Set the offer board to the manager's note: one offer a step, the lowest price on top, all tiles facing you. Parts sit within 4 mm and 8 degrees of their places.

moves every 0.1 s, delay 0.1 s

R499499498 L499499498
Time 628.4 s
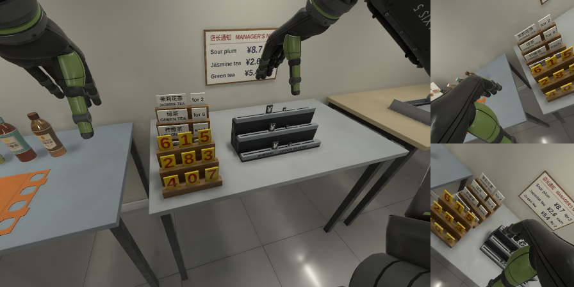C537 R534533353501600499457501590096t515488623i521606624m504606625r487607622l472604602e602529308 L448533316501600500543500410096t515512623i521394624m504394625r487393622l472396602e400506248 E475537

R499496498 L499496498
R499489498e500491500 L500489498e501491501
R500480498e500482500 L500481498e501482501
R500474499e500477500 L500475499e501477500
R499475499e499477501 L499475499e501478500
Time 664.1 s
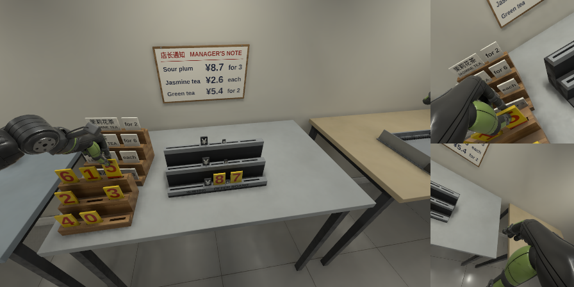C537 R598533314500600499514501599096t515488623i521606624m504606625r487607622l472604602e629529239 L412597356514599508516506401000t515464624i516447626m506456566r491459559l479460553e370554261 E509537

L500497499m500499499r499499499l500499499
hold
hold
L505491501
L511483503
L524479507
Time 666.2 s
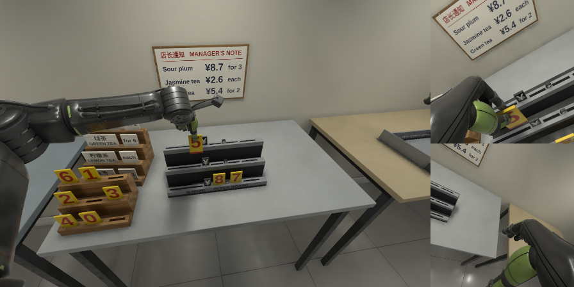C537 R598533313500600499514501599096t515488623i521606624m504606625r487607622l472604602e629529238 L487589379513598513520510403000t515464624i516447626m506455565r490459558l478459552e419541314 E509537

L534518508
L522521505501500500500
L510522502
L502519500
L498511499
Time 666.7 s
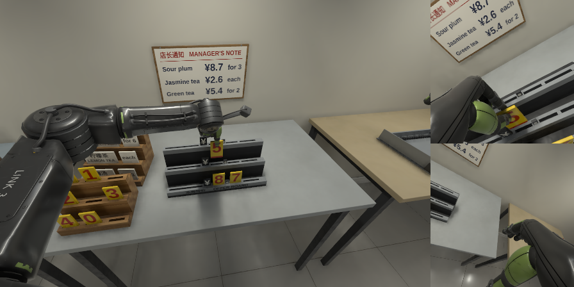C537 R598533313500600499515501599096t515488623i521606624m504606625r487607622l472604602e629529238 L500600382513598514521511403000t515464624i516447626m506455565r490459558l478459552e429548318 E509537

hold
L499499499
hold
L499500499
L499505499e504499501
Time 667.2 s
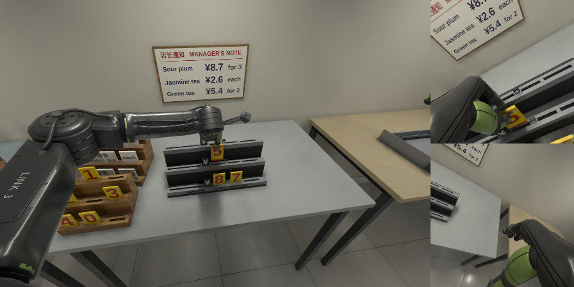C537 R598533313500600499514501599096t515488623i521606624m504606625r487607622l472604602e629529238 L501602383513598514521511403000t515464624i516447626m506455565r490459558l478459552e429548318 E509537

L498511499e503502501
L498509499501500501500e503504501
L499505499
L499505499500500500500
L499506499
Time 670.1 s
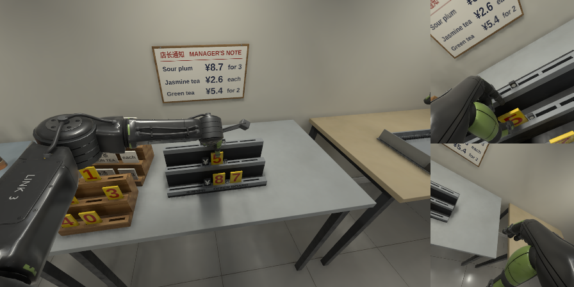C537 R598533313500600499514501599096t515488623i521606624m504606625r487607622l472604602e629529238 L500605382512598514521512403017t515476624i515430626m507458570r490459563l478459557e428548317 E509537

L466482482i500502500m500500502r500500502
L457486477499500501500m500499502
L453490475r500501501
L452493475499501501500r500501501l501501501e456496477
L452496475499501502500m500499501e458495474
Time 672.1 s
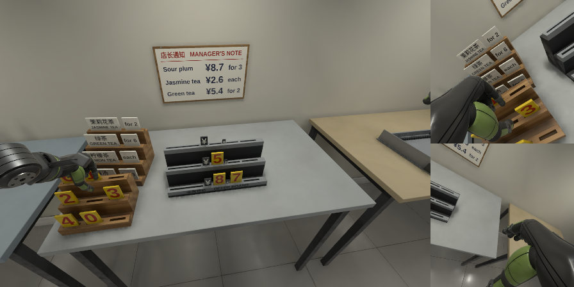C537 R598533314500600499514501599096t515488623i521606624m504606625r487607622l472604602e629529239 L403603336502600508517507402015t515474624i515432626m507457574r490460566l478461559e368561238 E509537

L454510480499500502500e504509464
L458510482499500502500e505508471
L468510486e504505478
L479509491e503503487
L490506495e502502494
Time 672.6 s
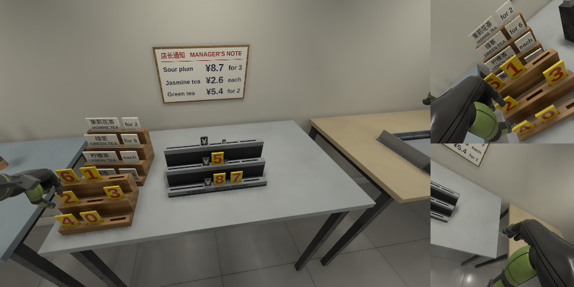C537 R598533314500600499515501599096t515488623i521606624m504606625r487607622l472604602e630529239 L381609327499600506516506401015t515474624i515432626m507457574r490460566l478461559e370565224 E509537

Le500499497
hold
hold
L502509500t500495500i500506500
L502522500
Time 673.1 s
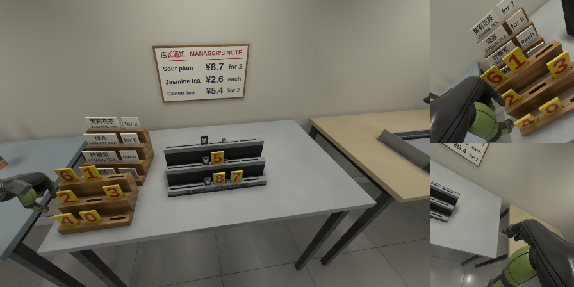C537 R598532314500600499515501599096t515488623i521606624m504606625r487607622l472604602e629528239 L380610326499600506516506402015t515474624i515432626m507457574r490460566l478461559e370564224 E509537

L502531500t500495500i501506500
L502533500t500496500i501506500e500503505
L501528500t500496500i501506500
L501520500500500500500t500496500i501506500
L500512499t500495500i501506500
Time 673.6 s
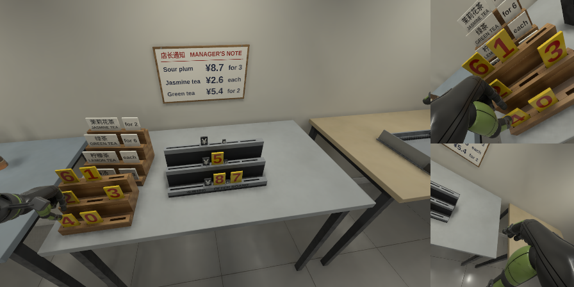C537 R598533314500600499514501599096t515488623i521606624m504606625r487607622l472604602e630529239 L380626326499600506516506401002t515467624i516442626m507456574r490460566l478461559e370565226 E509537

L500505500t500495500i501506500
Lt500495500i500505499
Lt500497499i500506498
Lt501492497i501508497m500500497r500500497l500500498
Li501506498l501500497
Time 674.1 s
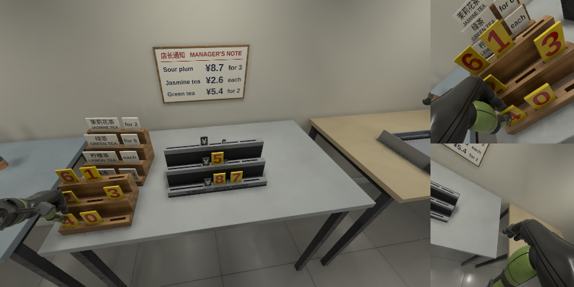C537 R598533314500600499514501599096t515488623i521606624m504606625r487607622l472604602e629529239 L380629326499600506516506401000t515465625i517449626m507456574r490460566l478461559e370565226 E509537

L500496499t501491497i501504498m500500497r500500497
L500491499i501503498m500500497r500500497l501499498
L501486499m500500497r500500497l500500498
L501484499
L500486500m500500497r500499497l500500498
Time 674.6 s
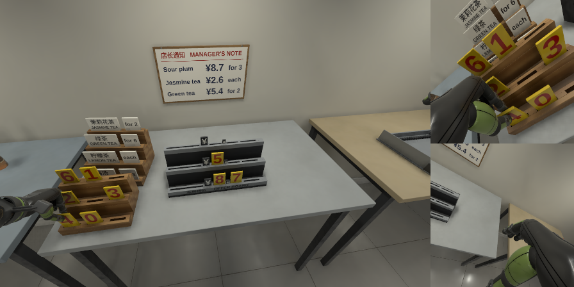C537 R598533314500600499514501599096t515488623i521606624m504606625r487607622l472604602e630529239 L380625326499600506516506401000t515466625i517449625m507456569r490460561l479460555e370564225 E509537

L500489500
L501493500
L501497499m500499498r500499499l500499499
L500499499
hold
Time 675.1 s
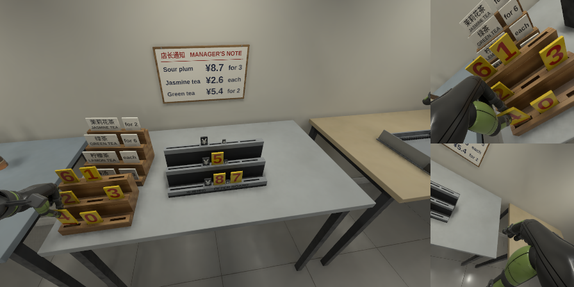C537 R598533314500600499514501599096t515488623i521606624m504606625r487607622l472604602e630529239 L380621326499600506516506401000t515466625i517449625m507455565r490459558l478459553e370564225 E509537

hold
hold
L501499500
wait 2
Lt502490497i500502499r500499499
hold
L501499499
L501492499
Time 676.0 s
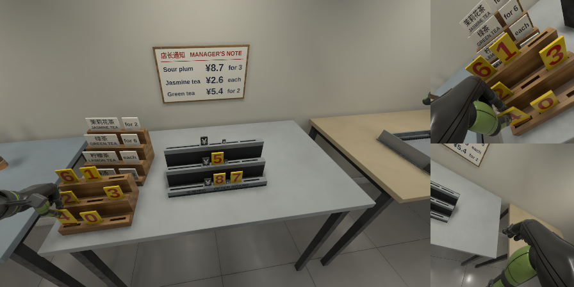C537 R598533314500600499514501599096t515488623i521606624m504606625r487607622l472604602e630529239 L381621326499600506516506401000t515465625i517449625m507455565r490458557l478459552e370564225 E509537

L501480500e501504499
L503465501
L506454503
L514452506
L525457511
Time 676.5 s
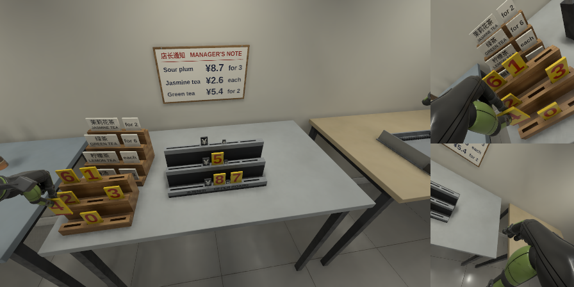C537 R598533314500600499514501599096t515488623i521606624m504606625r487607622l472604602e630529239 L384604328499600506516506402000t515465625i517449625m507455565r490458557l478459552e370564227 E509537

L535466516499499501500
L543475520e496491543
L548482521500499500500
L549487521
L549490520500499500500
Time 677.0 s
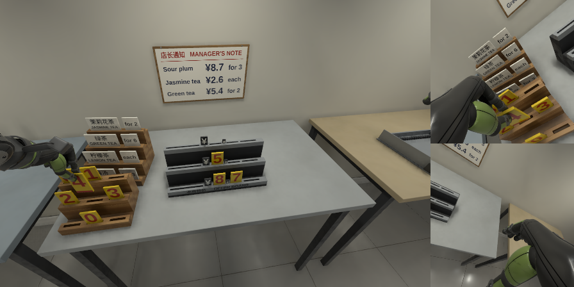C537 R598533314500600499514501599096t515488623i521606624m504606625r487607622l472604602e629529239 L406590338499600505517505402000t515465625i517449625m507455565r490458557l478459552e368557248 E509537

L549492520
L550493520500499499500
L550494521500498499500
L550494520e524483552
L550494520500499500500e529481550
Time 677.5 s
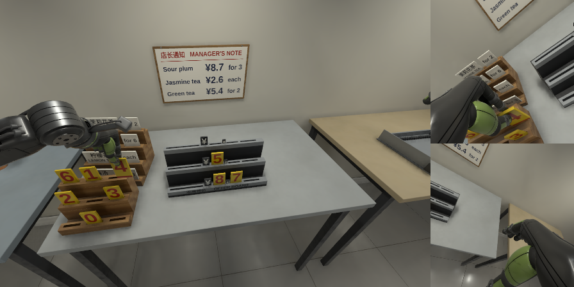C537 R598533314500600499514501599096t515488623i521606624m504606625r487607622l472604602e629529239 L433588350499600504520504402000t515465625i517449625m507455565r490458557l478459552e377549277 E509537

L550493520500499500500
L550494520
L550494519500499499500
L550495519500498499500
L549495520e546489535
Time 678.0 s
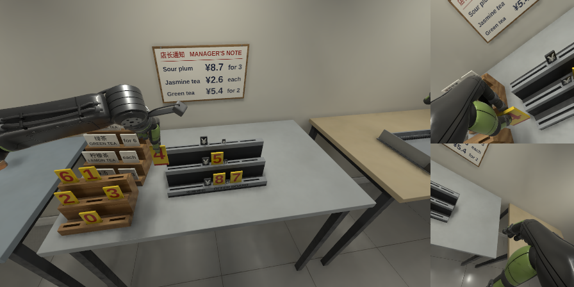C537 R598533314500600499514501599096t515488623i521606624m504606625r487607622l472604602e629529239 L460585361500600504523504403000t515465625i517449625m507455565r490458557l478459552e396542300 E509537

L549494520500499500500e548490531
L550494520500499500500e549492527
L549495519500499500500e551496524
L549495520e552497520
L549496520500498499500e554498516
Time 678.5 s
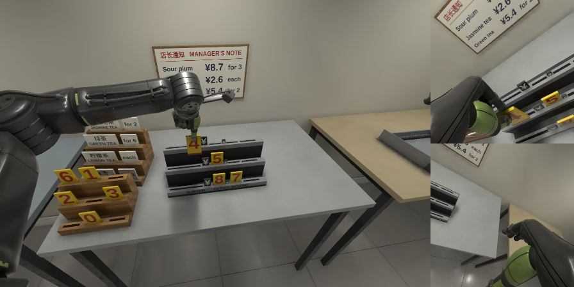C537 R598533313500600499514501599096t515488623i521606624m504606625r487607622l472604602e629529238 L487583373499600503524503403000t515465625i517449625m507455565r490458557l478459552e422538314 E509537

L549498520e555500512
L549500520e558503509
L545505519501499500500e556507505
L539513517e552511502
L530524514
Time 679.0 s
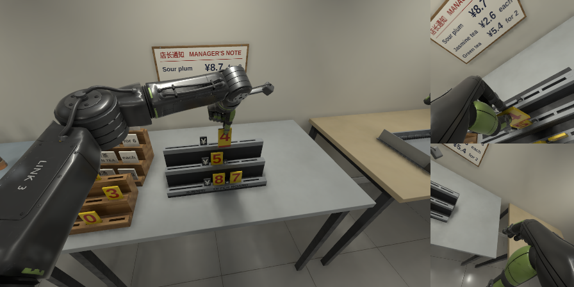C537 R598533313500600499515501599096t515488623i521606624m504606625r487607622l472604602e629529238 L512585384499600502527502404000t515465625i517449625m507455565r490458557l478459552e451540318 E509537

L518534509501500499500
L508537504
L501531501
L499519500
L498508499
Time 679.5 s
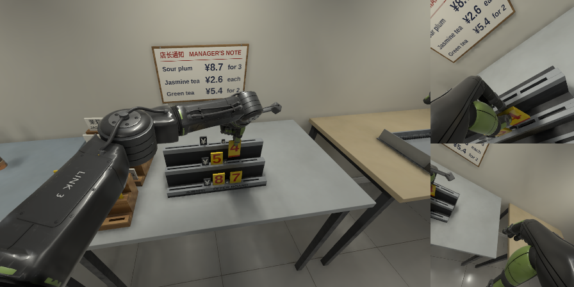C537 R597533313500600499514501599096t515488623i521606624m504606625r487607622l472604602e629529238 L517601387500600503527503404000t515465625i517449625m507455565r490458557l478459552e458549319 E509537

hold
hold
hold
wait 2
L497498499
hold
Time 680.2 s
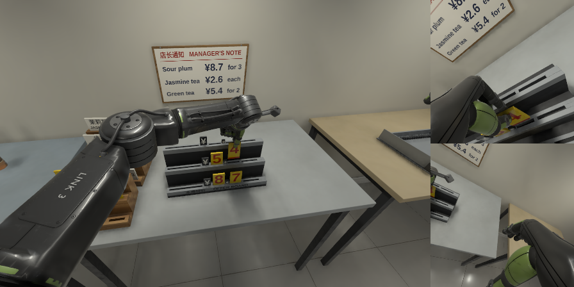C537 R598533313500600499515501599096t515488623i521606624m504606625r487607622l472604602e629529238 L517602387500600503527503404000t515465625i517449625m507455565r490458557l478459552e458550319 E509537

hold
hold
L500505496501501500500
L501511494502502500500
L500510495
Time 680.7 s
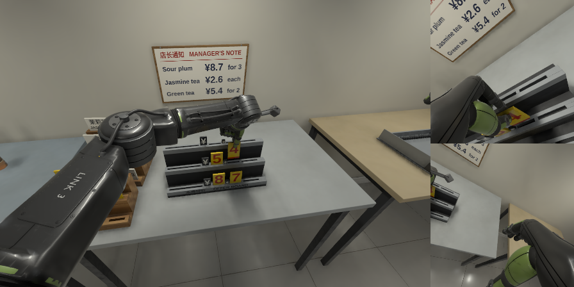C537 R598533313500600499514501599096t515488623i521606624m504606625r487607622l472604602e629529238 L517603386500600504526504404000t515465625i517449625m507455565r490458557l478459552e457551319 E509537

L499505498
L498504499e503501500
L499506499e502501499
L499508499
L499510498
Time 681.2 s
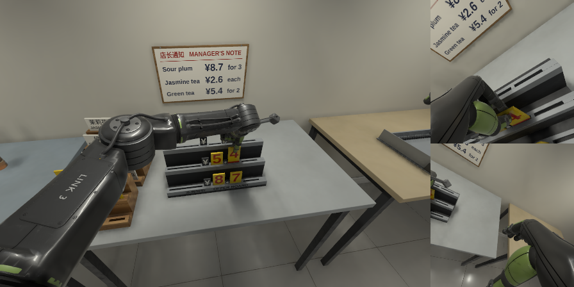C537 R598533313500600499514501599096t515488623i521606624m504606625r487607622l472604602e629529238 L518608386500600505525504403000t515465625i517449625m507455565r490458557l478459552e457552319 E509537

L499509498
L499507499
L498504499
hold
hold
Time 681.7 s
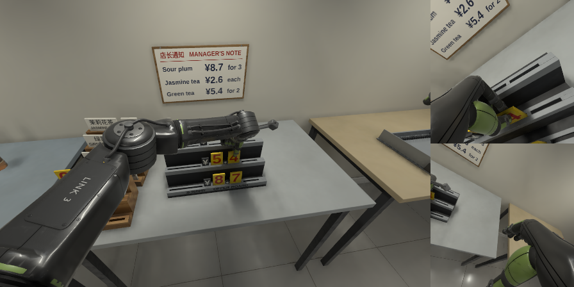C537 R598533313500600499514501599096t515488623i521606624m504606625r487607622l472604602e629529238 L518612385500600505525504403000t515465625i517449625m507455565r490458557l478459552e457554319 E509537

L499499498t502493498i500502499
Lt501498499i500501500
Lt500501500i500499500
L499498498t500503500i500497501
L499496498t500504500i499495501
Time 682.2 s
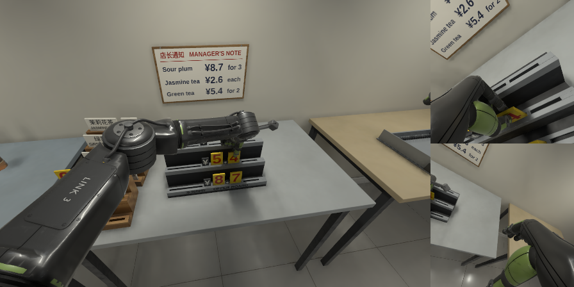C537 R598533313500600499514501599096t515488623i521606624m504606625r487607622l472604602e629529238 L518612385500600505525504403000t515467625i517449626m507455565r490458557l478459552e457554319 E509537

L499493499t501514499i498478500m500501504r500501504l501501502
L498484499t501510500i498479501m500501507l501502503
L496475498t500503500i499487499m500502505l500501505
L487472495t500497500i500500499m500501504r500500502
L477474491m500500502r500500502l500500503e476483501
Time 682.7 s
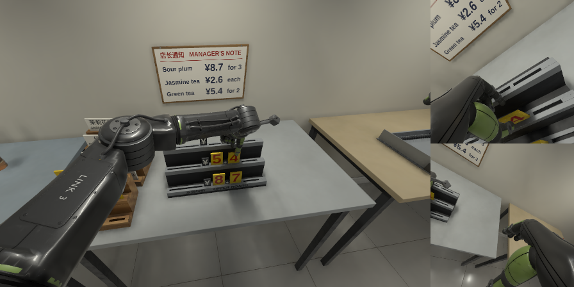C537 R597533313500600499514501599096t515488623i521606624m504606625r487607622l472604602e629529238 L517605385500600505525505403019t515477625i515429626m507457571r490459561l478461557e454550319 E509537

L464478486500501500500m499500502e461483500
L454483482m499499502r500500502e450485497
L449488480500501500500l501500501
L448491479500501500500r500500502
L449494478l500500501
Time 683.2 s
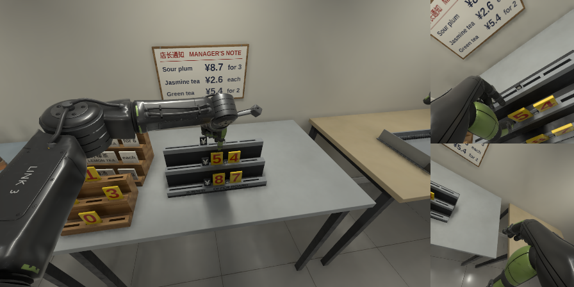C537 R597533313500600499514501599096t515488623i521606624m504606625r487607622l472604602e629529238 L496595376500600505524505403016t515475624i515432626m506457574r490459564l479461559e428543317 E509537

L449495478500501501500r500501501
L449496478500502501500e450498479
L449497479r500501501e451498475
L448498479499501500500
L449498479499501500500
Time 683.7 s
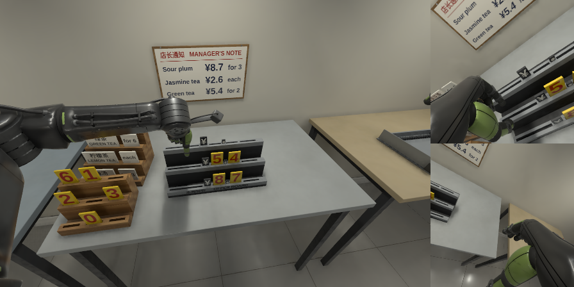C537 R598533313500600499514501599096t515488623i521606624m504606625r487607622l472604602e629529238 L469594365499600506522506403016t515475624i515432626m506457574r490460566l478461560e401543305 E509537

L448498479
L448499480500501500500
L448500481
L449500481500501500500
L449500481
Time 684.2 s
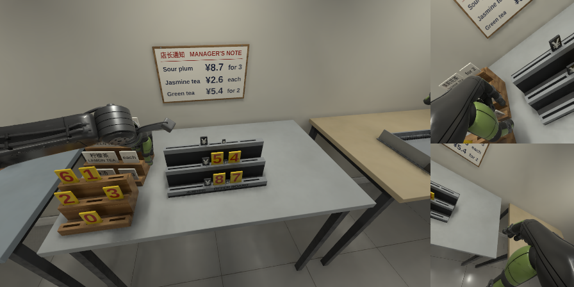C537 R598533314500600499514501599096t515488623i521606624m504606625r487607622l472604602e629529239 L442593355500600506520506402016t515475624i515432626m506457574r490460566l478461560e380548283 E509537

L449500482500501501500
L448501483
L448501484500501500500
L448502484500501500500
L448502485500501500500
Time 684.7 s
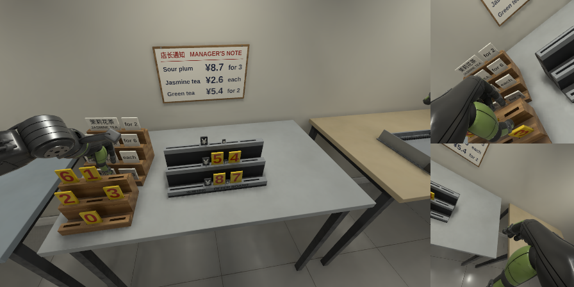C537 R598533314500600499514501599096t515488623i521606624m504606625r487607622l472604602e629529239 L415594346500600506518506402016t515475624i515432626m506457574r490460566l478461560e369555256 E509537

L448502487e496513459
L448502488500501501500e498513467
L449503489
L453504491500501500500
L463504494
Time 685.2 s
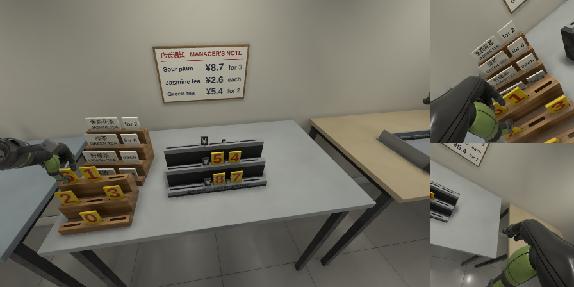C537 R598533314500600499514501599096t515488623i521606624m504606625r487607622l472604602e629529239 L387596339499600506517506402016t515475624i515432626m506457574r490460566l478461560e368561239 E509537

L474504496
L487502498
hold
hold
hold
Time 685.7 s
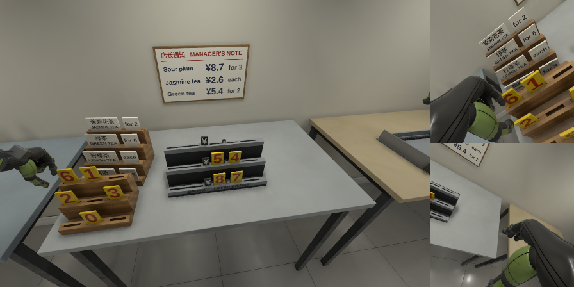C537 R598533314500600499514501599096t515488623i521606624m504606625r487607622l472604602e630529239 L377598338500600506516506402016t515475624i515432626m506457574r490460566l478461560e368561236 E509537

hold
L501499499
L503499499
hold
hold
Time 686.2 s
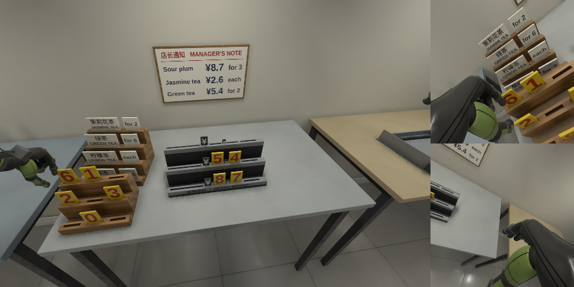C537 R598533314500600499514501599096t515488623i521606624m504606625r487607622l472604602e630529239 L378598338499600506516506402016t515475624i515432626m506457574r490460566l478461560e368561236 E509537

L501499499
hold
Lt500498500i500504499
L501507500t500495500i500507500
L502518500
L502527500t499496500i500505500
L501532500500500501500t500496500i501507500e500501500
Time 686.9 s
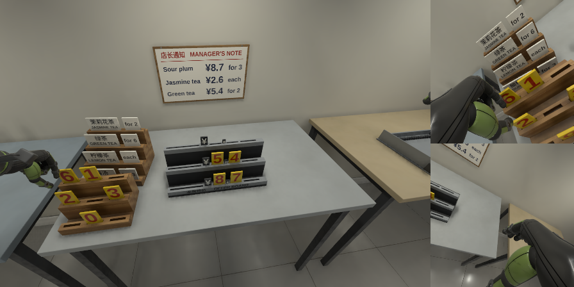C537 R598533314500600499514501599096t515488623i521606624m504606625r487607622l472604602e629529239 L378603338499600506516506402008t515470624i515438626m506456574r490460566l478461560e368561236 E509537

L501529500t500496500i501506500e500502501
L501522500t500496500i501507500e500501501
L501513499t500496500i501507499e500500500
L500507499t500495500
Lt500499499i500503499
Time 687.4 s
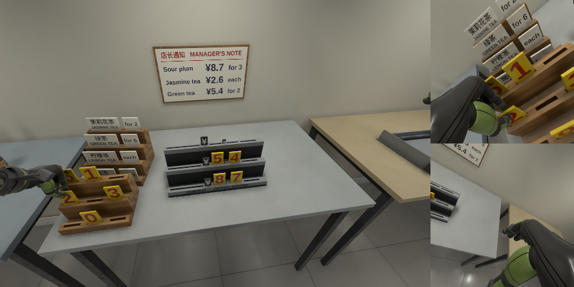C537 R598533314500600499514501599096t515488623i521606624m504606625r487607622l472604602e630529239 L379616339499600506516506401000t515465625i517447626m506456574r490460566l478461560e368561237 E509537

L500500499t500495498i500506498m500500499r500500499l500500499
Lt500493497i501508497m501500497r500500497l501500497
hold
L500496499m500500497r500500497l501499497
L501492499m500500497r500500497
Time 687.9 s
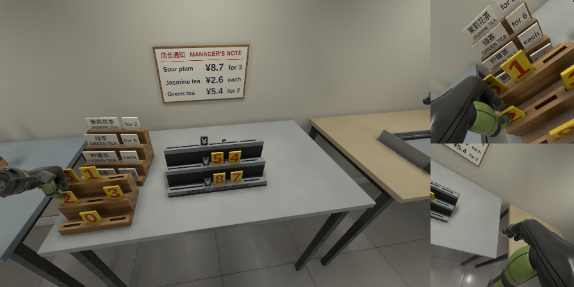C537 R598533314500600499514501599096t515488623i521606624m504606625r487607622l472604602e630529239 L378616339499600506516506402000t515465624i517448625m507456571r491460563l479461557e368561237 E509537

L501488499t501492498m500500497l500500498
L501485499m500500497r500500497l500500498
L500484499
L500487499t501493498m500500497r499499498l500499498
L501492499
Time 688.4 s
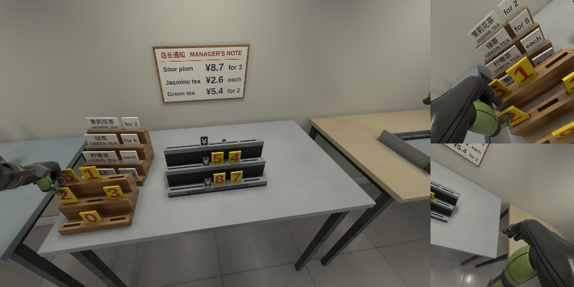C537 R598533314500600499514501599096t515488623i521606624m504606625r487607622l472604602e629529239 L378610338499600506516506402000t515465624i517448625m506456567r491460559l479460554e368561236 E509537

L501496500
Lm500499499r500499499
hold
L500498499
L503490497
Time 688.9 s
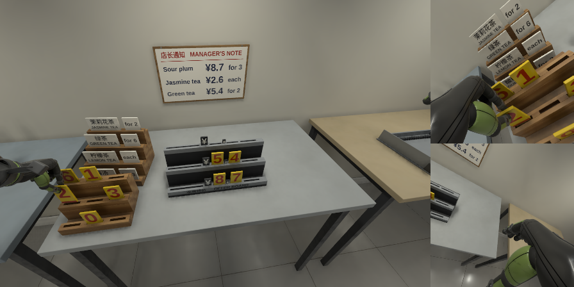C537 R598533314500600499514501599096t515488623i521606624m504606625r487607622l472604602e630529239 L378609339499600506516506401000t515465624i517448625m506455564r490459558l479459553e368561236 E509537

L507479494
L519473492
L534472491
L545475493e500500513
L550480496
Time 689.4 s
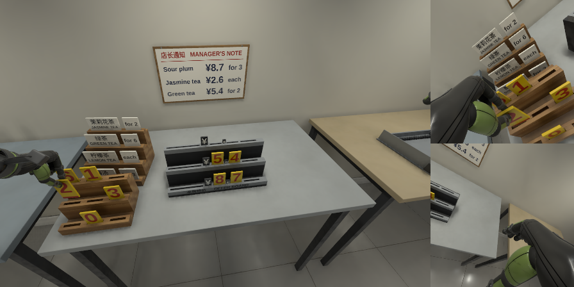C537 R598533314500600499514501599096t515488623i521606624m504606625r487607622l472604602e630529239 L391597336499600506516506402000t515465624i517448625m506455564r490459558l479459553e368561238 E509537

L553484500
L554487504
L554489507500499500500
L553490509
L553491511500499499500
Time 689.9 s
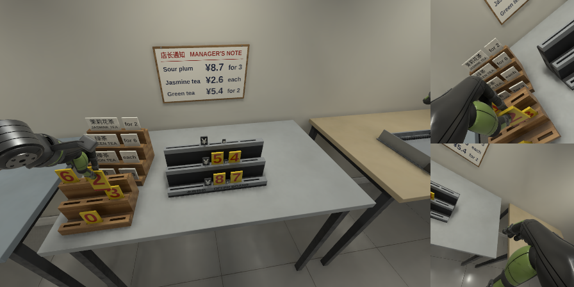C537 R598533314500600499514501599096t515488623i521606624m504606625r487607622l472604602e629529239 L420590338498600506517506402000t515465624i517448625m506455564r490459558l479459553e370554258 E509537

L552492513500499499500e519480554
L552492515e524477554
L551493516500499500500e531478554
L551494518500499500500e535483552
L550494520
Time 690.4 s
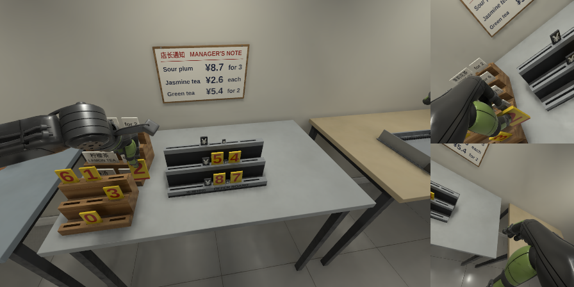C537 R598533314500600499514501599096t515488623i521606624m504606625r487607622l472604602e629529239 L448587347498600506519506402000t515465624i517448625m506455564r490459558l479459553e383544287 E509537

L549494522501499500500
L548495524
L547495527
L545496529500499499500e547492530
L543497531e548493526
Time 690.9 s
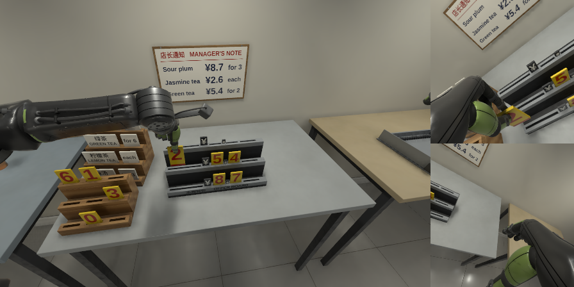C537 R598533314500600499515501599096t515488623i521606624m504606625r487607622l472604602e629529239 L473585362498600506521506402000t515465624i517448625m506455564r490459558l479459553e406539307 E509537

L541496533e547496522
L538497537501500500500
L535497540t502492498i501506498r500499499
L531498542
L526499543
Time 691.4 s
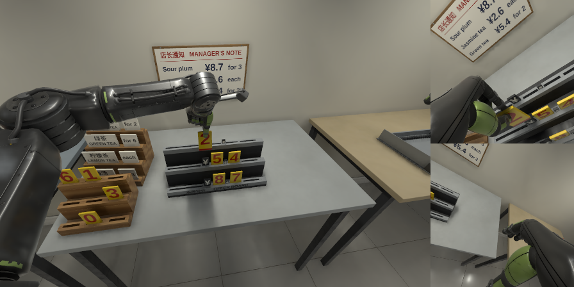C537 R598533313500600499515501599096t515488623i521606624m504606625r487607622l472604602e629529238 L494584382498600505521506402000t515464624i516448626m506455564r490458557l479459553e432539317 E509537

L517501537
L508503528
L501502516e515502501
hold
hold
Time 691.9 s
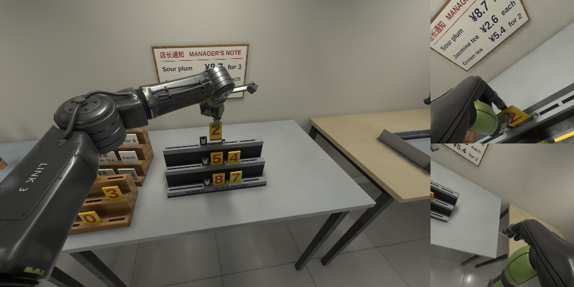C537 R597533313500600499514501599096t515488623i521606624m504606625r487607622l472604602e629529238 L499585395498600506521506402000t515464624i516448626m506455564r490458557l479459553e444541319 E509537

L498499499
hold
hold
L498504499501500500500
L497511499502501500500
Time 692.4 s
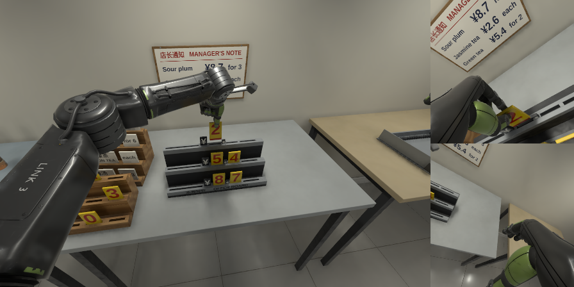C537 R598533313500600499514501599096t515488623i521606624m504606625r487607622l472604602e629529238 L499586395498600507521507402000t515464624i516448626m506455564r490458557l479459553e444541319 E509537

L497512499502502500500
L498507499
L499505499
L499506499
L499508499
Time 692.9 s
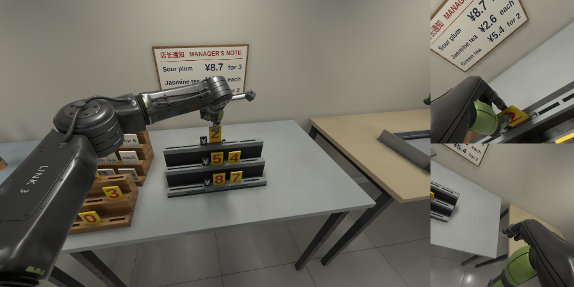C537 R598533313500600499514501599096t515488623i521606624m504606625r487607622l472604602e629529238 L499591395498600509519509402000t515464624i516448626m506455564r490458557l479459553e442544319 E509537

L499510499
L498512499
L498511499
L498509499
hold
